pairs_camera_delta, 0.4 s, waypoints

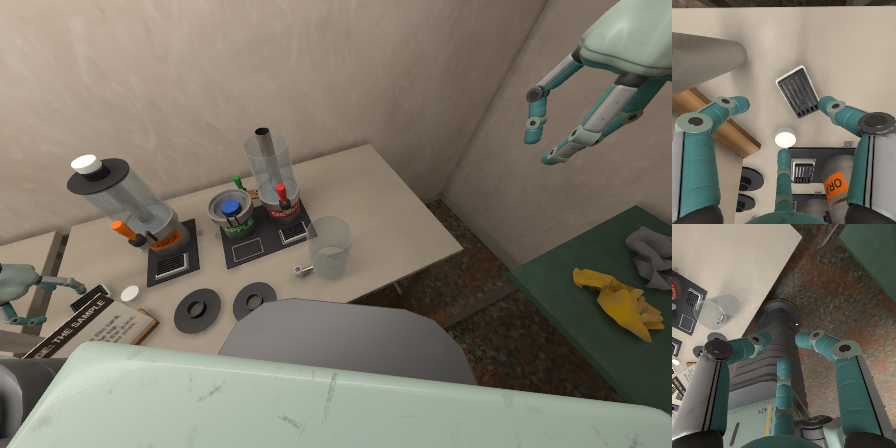R 287 -105 295, 0 59 81, 50 70 -51, 32, tips 0 -24 147, 21 12 146, -21 12 146. L -742 198 594, 1 59 80, -81 -47 36, 87, tips 0 52 147, 45 -26 146, -45 -26 147. Base. Camera 1529, 0 -59 -81

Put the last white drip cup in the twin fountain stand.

R: position x=+0 y=+0 z=+0 rotation rx=-0.1 ry=+0.0 rz=+0.0 grip=-1 index index_x=+0 index_y=+0 index_z=+0 middle middle_x=+1 middle_y=+1 middle_z=-1 | L: position x=-13 y=+13 z=+18 rotation rx=+0.4 ry=-0.6 rz=+0.7 grip=+1 thumb thumb_x=+0 thumb_y=+0 thumb_z=+0 index index_x=+0 index_y=+0 index_z=+0 middle middle_x=+0 middle_y=+0 middle_z=+0 | base forward=+0 left=+0 turn_left=+0.0
